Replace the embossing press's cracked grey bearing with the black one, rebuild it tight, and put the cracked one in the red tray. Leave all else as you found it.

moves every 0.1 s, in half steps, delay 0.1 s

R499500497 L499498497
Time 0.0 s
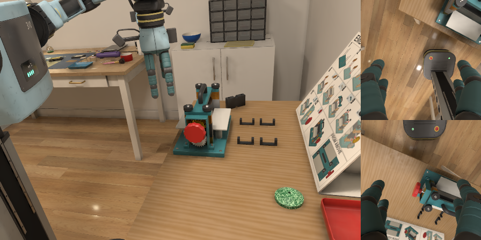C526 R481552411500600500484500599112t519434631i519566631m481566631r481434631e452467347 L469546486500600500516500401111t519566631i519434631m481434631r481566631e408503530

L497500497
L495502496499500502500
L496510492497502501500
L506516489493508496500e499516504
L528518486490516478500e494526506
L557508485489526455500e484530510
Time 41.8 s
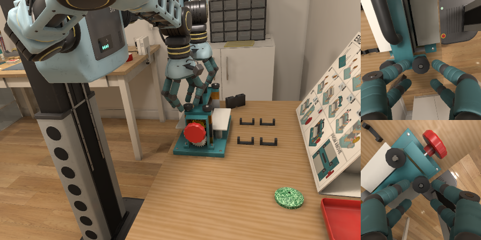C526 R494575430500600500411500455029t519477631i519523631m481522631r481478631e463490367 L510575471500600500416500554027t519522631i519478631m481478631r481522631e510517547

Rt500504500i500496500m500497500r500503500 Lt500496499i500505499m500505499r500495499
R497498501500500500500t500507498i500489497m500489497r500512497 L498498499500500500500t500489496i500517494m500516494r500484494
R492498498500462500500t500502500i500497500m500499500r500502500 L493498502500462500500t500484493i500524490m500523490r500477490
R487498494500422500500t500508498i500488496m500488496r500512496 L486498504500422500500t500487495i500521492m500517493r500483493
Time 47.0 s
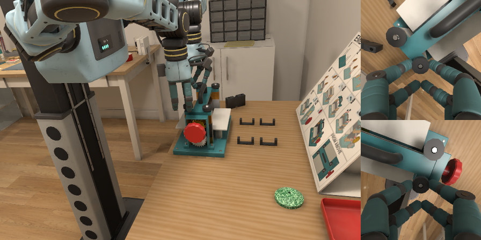C526 R492575424499600500531501405022t519481631i519519631m481508628r481493627e459495360 L504575469500600500435500424022t518519631i519480631m481491627r481509627e510517545

R512500481501340498500t500504499i500494498m500506502r500494502 L488500479500340500500t500497499i500507498m500493502r500507502
R517500487501340498500t500503499i500496499m500506502r500494502 L493500477500340500500t500498500i500506499m500494502r500506502
R518500489501344498500m500505501r500494502e501514496 L499500477500344500500t500496499i500508498m500498501r500502501
R519500493499354497500i500497499m500504501 L502500480498354499500t500492498i500513496m500504499r500495499
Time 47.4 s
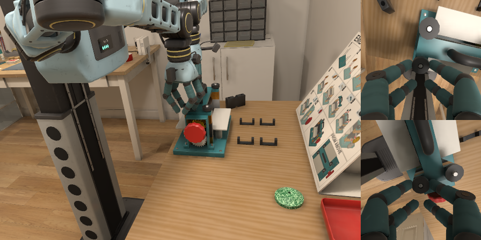C526 R495575422500600501593501463023t519480631i519519631m481514630r481487629e458498358 L503575466500600501516501401023t518520631i519480631m481485629r481515630e511518542

R516500497499384497500t500501500i500498500m500501500r500499500 L503500484498384499500t500496499i500507498m500503499r500497499
R508500501498426499500t500501500i500499500m500498499r500503499 L501500490498426499500t500501500i500499500m500500499r500500499
Rt500498500i500502500m500500499r500501499 Lt500502500i500497500m500496500r500505500
R500500500500488500500t500496500i500504500m500502500r500498500 L497500497500488500500t500504500i500495500m500493501r500507501
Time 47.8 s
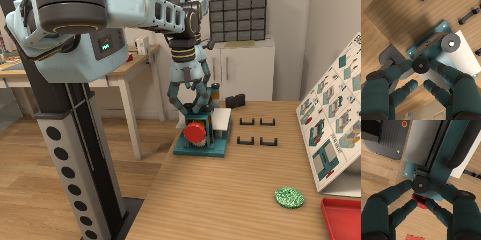C526 R497575421500600500599500513024t519480631i519520631m481514629r481487629e459499358 L504575464501600500563500422026t518521631i519479631m481486629r481514629e512519540

R494498500500518500500t500494500i500506500m500508501r500492501 L495500503500520500500t500504500i500495500r500506501
R489498501500560500500t500496500m500508501r500490501 L493498508500560500500m500495501r500505501
R482498503500600500500i500502500m500508501r500491501e496490501 L493498517500600500500i500498500m500495501r500505501
R479498506500632500500m500505501r500494501e497486503 L493498521500630500500m500495501r500505501
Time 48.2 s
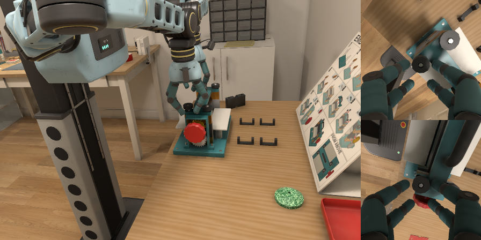C526 R496575421500600500599500490034t519475631i519525631m481522630r481479630e458498358 L503575465500600500542500409034t518525631i519475631m481480630r481520630e511519541

R478498510500648500500e500486506 L496500524500648500500r500505501
R479498514500656500500e503484509 L501498523500656500500m500497501
R482500517500658500500e506484513 L505498523500658500500m500498501
R485500520500660500500r500499500e510484516 L510498522500660500500
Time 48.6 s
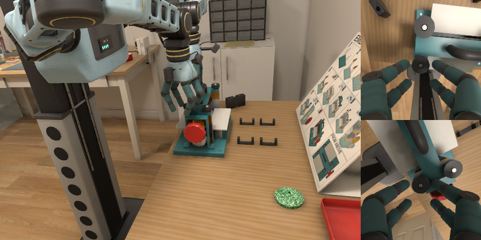C526 R493575423500600500559500420034t519475631i519525631m481524631r481476631e458495359 L503575468500600500462500408034t518525631i519474631m481476631r481524631e510518544

R490500524500660500500e515484519 L513500519500660500500
R496498526500660500500e516482522 L517500514500660500500i500501500
R502498526500660500500e517482524 L520500511500660500500
R507500523502660501500e517482526 L523500505501660498500
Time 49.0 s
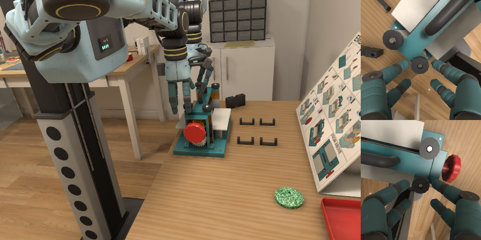C526 R492575427500600500476500403034t519475631i519525631m481524631r481475631e461493362 L506575471500600500404500471034t518525631i519475631m481475631r481525631e509517547

R510500520502654501500 L523498501501654498500
R512498514500646500500 L520498496501646498500
R511498512500616500500t500505500i500495500m500496500r500504500 L514498494500616500500t500495500i500506500m500505500r500496500
R506498506500572500500 L508500496500572500500
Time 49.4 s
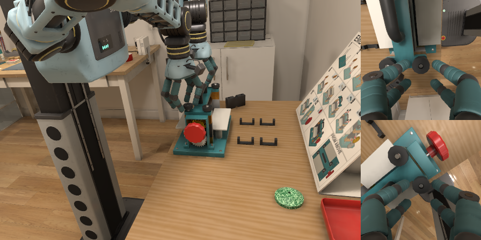C526 R494575429500600500413500450033t519475631i519524631m481524631r481475631e463490366 L509575471500600500413500549032t518524631i519476631m481476631r481524631e510517547

Rt500505500i500495500m500496500r500504500 Lt500495500i500506500m500505500r500496500
Rt500505500i500495500m500496500r500504500 Lt500495500i500505500m500505500r500496501
Ri500499500m500496500r500504500 Li500501500r500496501
Rt500501500i500498499m500499500r500502500 Lt500494498i500510497m500508498r500493498
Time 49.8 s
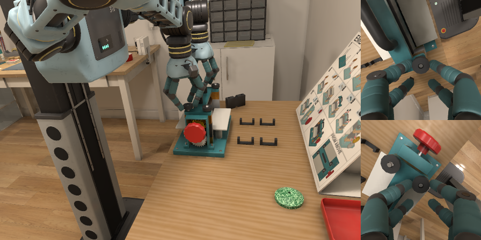C526 R494575430500600500407500464024t519480631i519521632m481519631r481480631e463490367 L510575470500600500421500561023t518519632i519480632m481482631r481519631e510517547

Rt500513495i500479492m500483493r500518493 Lt500483493i500528487m500524489r500477489
Rt500524488i500463480m500468482r500532482 Lt500476488i500538478m500533481r500467481
Rt500525487i500461477m500467480r500533480 L498498499t500482492i500530485m500520489r500480489
Rt500521490i500467482m500482490r500517490 Lt500486494i500525489m500508496r500492496
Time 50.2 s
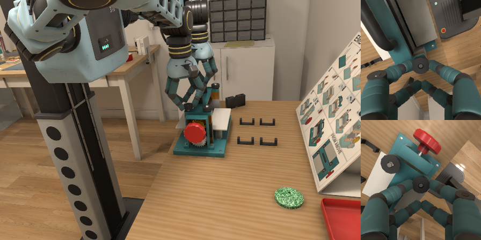C526 R495575430500600500407500464020t519483630i519519631m481505625r481495625e463490367 L510575470500600500421500561019t518517630i519481631m481496626r481506626e510517547

R496498499500492500500t500518492i500470485m500487493r500512493 L496498499500492500500t500488496i500522491m500505498r500495498
R492498498500460500500t500516494i500473487m500489495r500510495 L493498502500460500500t500489496i500520492m500503499r500497499e501492503
R487498494500422500500t500515494i500474488m500491496r500509496e494506487 L486498504500422500500t500489496i500519493r500497499
R483498488500386500500t500514495i500475489m500492496r500508497e490508484 L479498506500384500500t500490496i500518493m500502499r500498499
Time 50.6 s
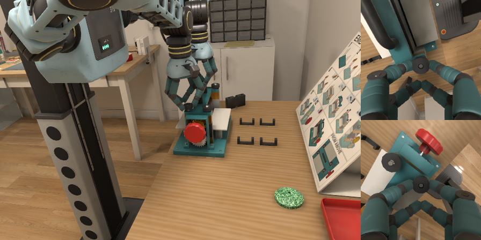C526 R494575430500600500414500448020t519482630i519519631m481506626r481494626e463491366 L509575471500600500412500547020t518518631i519481631m481495627r481507627e510516547

R482498484501362498500i500476490r500507497 L476498503500362500500i500517494
R486498479501348498500t500513495i500477490m500493497 L475498500500348500500t500491497m500501499r500498499
R491500476501342498500m500494497r500506497 L475498494500342500500m500502499
R495500475501340498500i500478490e485518476 L476498490500340500500t501490496i500519492m500503498r500496498
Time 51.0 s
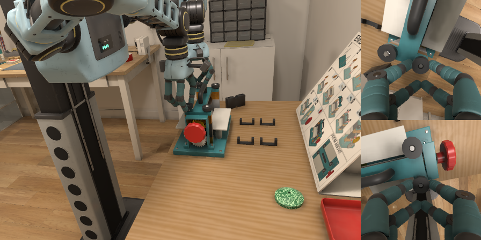C526 R492575427500600501476501403021t519482630i519519631m481506626r481494626e460493362 L506575471500600500405500470021t518518630i519481631m481494627r481508627e510517547

R499500477498340499500i500478491 L478498484500340500500t501489496m500504498
R507500477498340499500t500513495 L481498481500340500500i500520492
R511498480500340500500m500494497 L486498479498340499500t500488496i500521492m500505498r500495498
R516500482500340500500i500479491r500505497e495516490 L493500477498340499500i500521491m500506497
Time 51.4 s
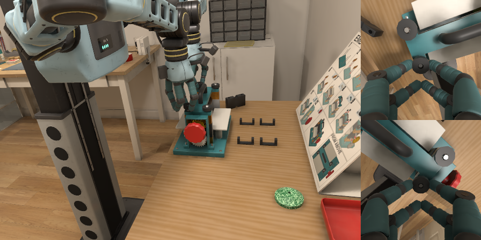C526 R493575423500600500560500420021t519482630i519519631m481506626r481494626e459496359 L503575468500600500463501407020t519518630i519481631m481494627r481507627e511518544

R519500487500342500500e498514493 L497500476498342499500e507502477
R520500492501350498500e503512499 L501500477500350500500m500505497
R518498495501366498500e503508499 L504498480500366500500
R513500500501404498500e506508502 L504498487500406500500
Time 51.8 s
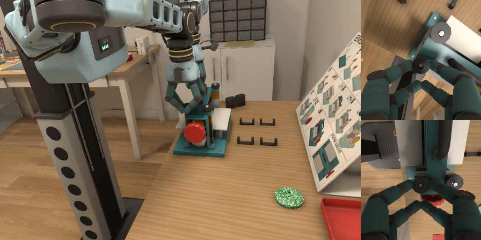C526 R496575421500600500600500491021t519482630i519519631m481506626r481494626e458498358 L503575465500600500544500410020t519518630i519481631m481495626r481507627e512518540

R506498500500446500500 L502498494500446500500
R500494500 L499494497
R497490501 L498490499
R497484501 L497484501
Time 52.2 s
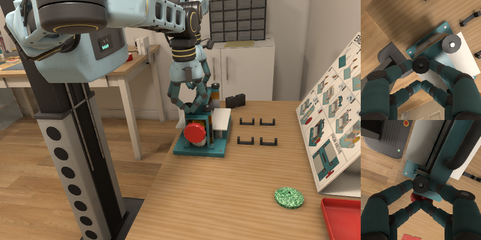C526 R497574421500600500599500514021t519482630i519519631m481506626r481494626e459498358 L504574464500600500564500423020t519518630i519481631m481495626r481507627e512518540

R497480501 L497480501
R497476501 L497478501
R498476499 L497476501
R498482499
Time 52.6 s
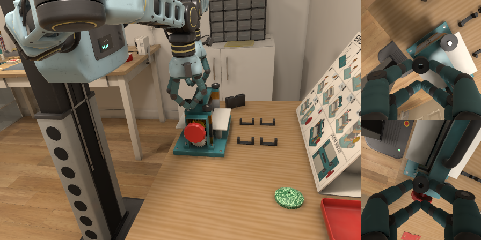C526 R497571421500600500599500514021t519482630i519519631m481506626r481494626e458497358 L503571464500600500564500423020t519518630i519481631m481495626r481507627e512516540

hold
hold
L498498499
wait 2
R497496501 L497496501
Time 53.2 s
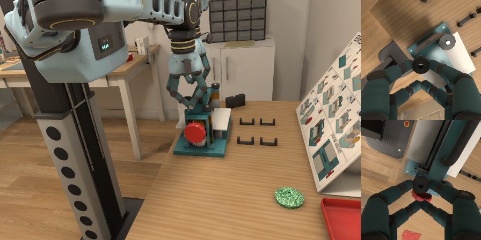C526 R497570421500600500599500514021t519482630i519519631m481506626r481494626e458497358 L504570464500600500564500423020t519518630i519481631m481495626r481507627e512516540

R501492498 L499492504500504500500
R509488480500508500500 L502484521500520500500
R520486456500516500500 L505480544500542500500
R534498427500528500500 L510488573500572500500
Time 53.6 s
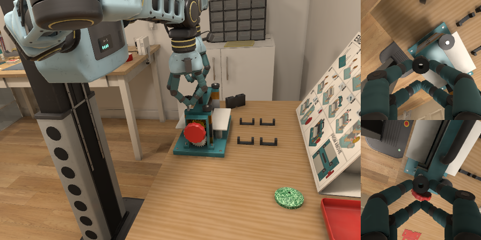C526 R498569418499600501599501511021t519482630i519519631m481506626r481494626e456497357 L504568466500600500557500418020t519518630i519481631m481495626r481507627e511515542

R546512403499536497500 L514502595500594500500m500506497r500494497
R550530390498542499500 L516526608500608500500
R551546386498542499500e476526478 L515550610500608500500
R546570397498538499500e485530482 L512580592500592500500
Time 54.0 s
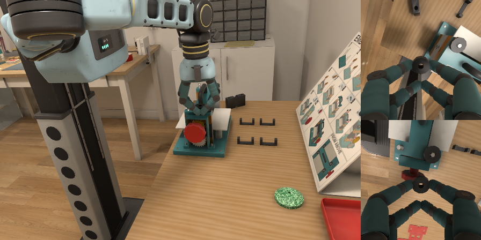C526 R506572403499600501600501490021t519482630i519519631m481506626r481494626e451500352 L507571482500600499506499400020t519518630i519481631m481495626r481507627e504517559

R539592412498532499500e499536491 L509606570500570500500
R526610437498522499500e509544497 L506620542501542498500
R517620459499514497500e520546504 L502622521501522498500
R509620480t500512496e526544510 L498618508
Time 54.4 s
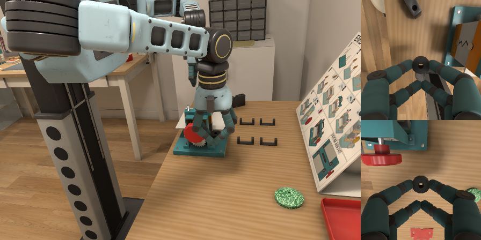C526 R511588391499600501597501476021t519482630i519519631m481506626r481494626e451507351 L508589491500600500476499403020t519518630i519482631m481495626r481507627e498523566

R501612492 L495608503
R499590497 L496588501
R497568501 L497564501
R497546501 L498542499
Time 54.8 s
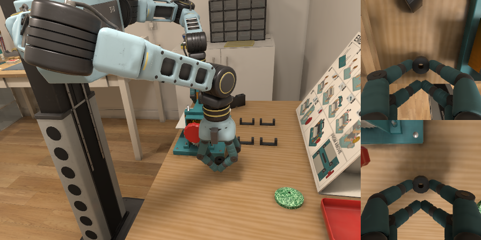C526 R512604390500600500597500475021t519482630i519519631m481506626r481494626e455513353 L508604491500600500474500403020t519518630i519482631m481495626r481507627e498529564

R497528501t500509497i501484494m500496498r500504498 L498526499t500491497i500517494m500504498r500496498
R497514501t500503499i500494498m500499499r500501499 Lt500497499i500506498m500501499r500499499
Rt500499500i500501500m500501500r500499500 Lt500501500i500499500m500499500r500501500
Rt500497500i500503500m500503500r500497500 Lt500503500i500497500m500497500r500503500
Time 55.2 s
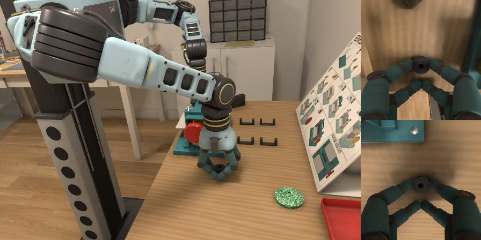C526 R512607390500600500597500475023t519481631i519520631m481507626r481493626e456514353 L508607491501600500474500403022t519520631i519481631m481494626r481508627e498530564

Rt500495500i500505500m500505501r500495501 Lt500505500i500495500m500495501r500505501
Rt500491500i500509500m500515503r500486503 Lt500509500i500490500m500485503r500514503
Rt500493501i500506500m500516504r500485504 Lt500508500i500489500m500484504r500515503
Rt500497500m500514503r500486503 Lt500503500i500490500m500485503r500514503
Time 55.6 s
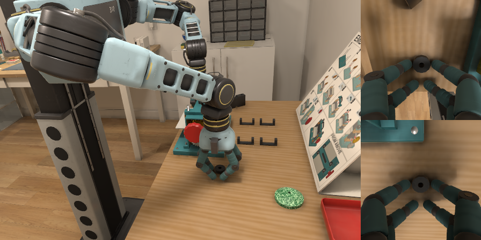C526 R512607390500600500597500475038t519473631i519527631m481517629r481483629e456514353 L508607491501600500474500403037t519528631i519474631m481483629r481518629e498530564

Rm500509502r500491502 Li500492500m500490502
R498492499m500505501r500494501 L497492501r500505501
R498478499m500503501 L497474501i500497500r500503501
R497460501t500502500i500496499m500497500r500503500 L497446501t500497500i500503500m500500501r500500501
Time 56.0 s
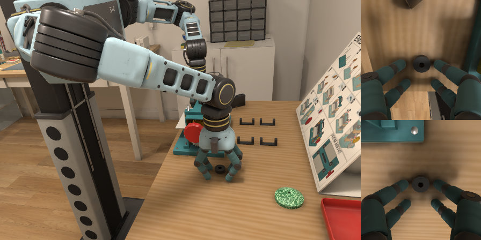C526 R512606390500600500597500475039t519473631i519528631m481526631r481474631e455514353 L508606491501600499474500403044t519528631i519467631m481474631r481526631e498530564

R497440501t500508499i500486497m500486497r500514497 L500414500i500504500e501460511
R497424501t500503500i500494499m500494499r500505499 L500386500i500505500
R498412499t500511497i500483495m500485495r500515495 L501370498500504500500i500505500m500501500r500499500
R497406501t500497501i500506502m500507502r500493502 L502364492502520501500i500501500m500502499r500499499
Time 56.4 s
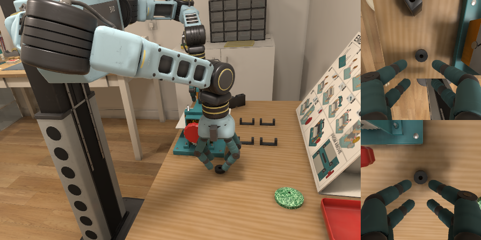C526 R512596390501600500597499475024t519479630i519518629m481517629r481482629e453510351 L508591491501600499474499403037t519525631i519472631m481474631r481526631e498523566

R497402503499504502500i500507502m500508502r500493502 L509368484502546501500t500496499i500505499m500507498r500493498
R496402511499514502500 L515390473502574501500t500500501i500502500m500501500r500499500
R495404522499526502500 L520422464502596501500t500501500m500499500
R493412536500544500500e499460508 L523454461502610501500t500502501m500497501r500503501
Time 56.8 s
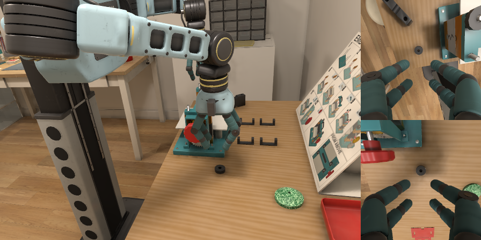C526 R512580391501600500595500469033t519475631i519524631m481524631r481476631e450504350 L510572488501600499445500417033t519524631i519474631m481477631r481523631e500517564

R489426549500560500500e508460515 L526474458502618501500t500501500
R486442558500572500500 L526486458500620500500
R484460564501578503500 L526490458500622500500e527496456
R483474566501582503500 L526492458500622500500e524494457
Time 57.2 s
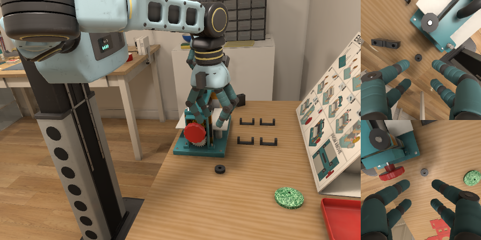C526 R510570399501600500578499438034t519475631i519525631m481525631r481475631e451498353 L515569481500600500405500468034t519525631i519474631m481475631r481525631e505516557

R483482566501584503500 L526492458498622499500e522494457
R483486566500584500500 L524494457498622499500e520496456
R483486566500584500500 L524494457498620499500
R483488566500582500500 L524494457500620500500
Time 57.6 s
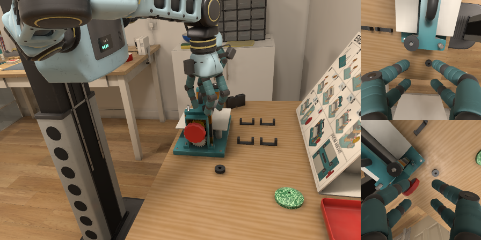C526 R508567410500600500542500409034t519475631i519525631m481525631r481475631e455494357 L519568474499600500406500534034t519525631i519474631m481475631r481525631e509515550

R483490566500582500500 L526494458500620500500
R484498562500578500500 L524502459498616499500
R487510555500570500500 L522516463498606499500
R488524543502552501500e525496527 L515528471499584497500
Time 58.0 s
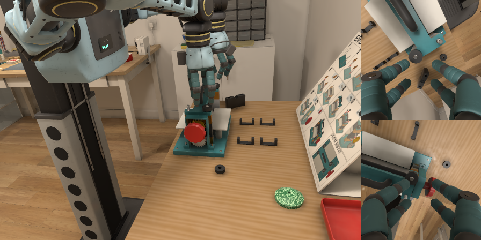C526 R505567420500600499500499400034t519475631i519525631m481525631r481475631e460492362 L523568467499600500445499583034t519525631i519474631m481475631r481525631e511516543

R492540525502532501500 L509536484499552497500
R494546511 L502536492
R497542503 L499530497
R497530501 L498520499
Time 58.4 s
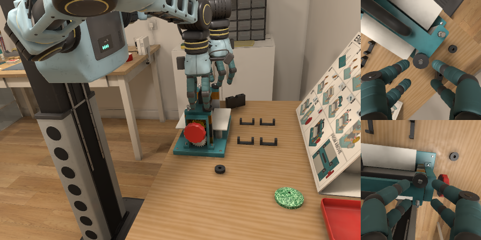C526 R505573423499600500486500401034t519475631i519525631m481525631r481475631e463493364 L525574465500600500465500594034t519525631i519474631m481475631r481525631e512518540

L497510501500500500500
hold
R497502501
hold
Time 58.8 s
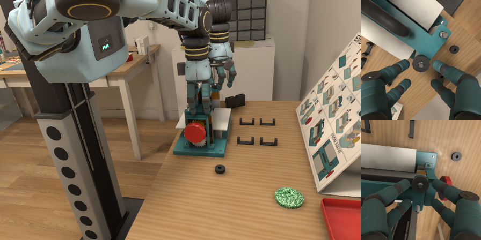C526 R505576423499600500486500401034t519475631i519525631m481525631r481475631e463494364 L525575465500600500465500594034t519525631i519474631m481475631r481525631e512519540

hold
Rt500505500i500495500m500495500r500505500 Lt500495500i500505500m500505500r500495500
R498500499500498500500 Li500510500
Rt500505500i500495500m500495500 Lt500495500i500506500m500505500r500495500
Rt500505500i500495500m500495500r500505500 Lt500495500i500505500m500505500r500495500
Rt499500500i500495500m500495500r500504500 Lt500499500i500499500m500505500r500495500
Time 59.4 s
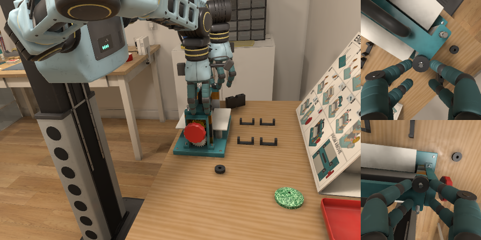C526 R505576423499600500487500401026t519479631i519521631m481520631r481480631e463494364 L525575465500600500465500594024t519520631i519480631m481480631r481520631e512519540

R498498499500498500500t500507498i500490497m500492498r500508498 L497500501500496500500t500493498i500512497m500510497r500490497
R499498497501484498500t500520491i500471486m500474487r500526487 L495500503500482500500t500480491i500531485m500528486r500472486
R497498495501462498500t500531483i500458472m500462473r500538474 L492500506498462499500t500470483i500544470m500539472r500461472
R499498489499426497500m500468477r500532477 L489498509498428499500t500472485i500541473m500530478r500470479
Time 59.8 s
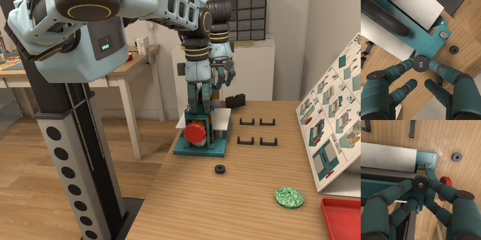C526 R505576423500600500491500400021t519481631i519518631m481506627r481494626e463495364 L525576465500600500461500592021t518518631i519481631m481494627r481506626e511519541

R500498485498394499500t500528486i500461475m500476483r500524484e495510490 L486498512500396500500t501476488i500538477m500522485r500478486e496496513
R504496482500372500500t500526487i500462476m500477485r500523485e495512490 L481498513500374500500t501477489i500537478m500520487r500480487
R506496481500360500500t499525489i500462477r500522486e495512490 L478498510499364502500t501478490i500536479r500481488
R510496482501356498500m500478486e497516491 L473498504499360502500i500535480m500519488r500481488
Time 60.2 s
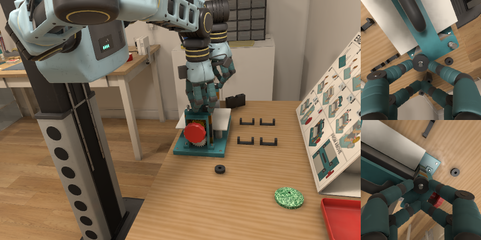C526 R505576420499600499545500411019t520483630i519518631m481505626r481495626e462496362 L523576468500600499419501558019t517517630i519482631m481495626r481505626e511519544

R513498485501354498500t499524489i500463478m500479486r500521486e500516494 L473498500501358503500i500534481m500518489r500482489
R516498488500356500500i500464479m500480487r500520487e503518497 L475498500501358503500t502482492i499531484m500515491r500485491
R520498492500356500500t500523489i500466480m500481488r500519488e506516500 L476498496500358500500t502480491i499533482m500517489r500483489
R520498496500356500500t500522490i500466481m500482489r500518489e511516506 L478498491500358500500t501480491
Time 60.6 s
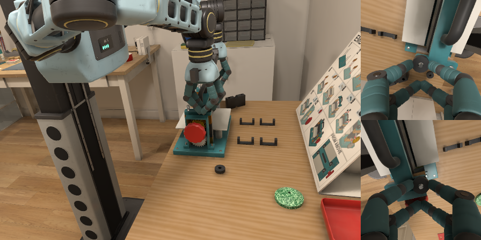C526 R508576418500600500595500470019t519482630i519518631m481505626r481495626e462499361 L519576468500600500401500485019t518517630i519482631m481495626r481505626e510519544

R519498500500358500500i500467482r500518490e511514506 L479498487500360500500i499533482r500483490
R518498504500364500500t499522491e512514508 L484498484499366502500i499533482
R515498507500378500500t499516494i500474488m500486493r500513493e512514508 L488498486499382502500t500485494i499526488m500513493r500487493
R511498506500414500500t500506498i500491497m500495498r500505498e507508504 L493498489500416500500t500495498i500509497m500505498r500495498
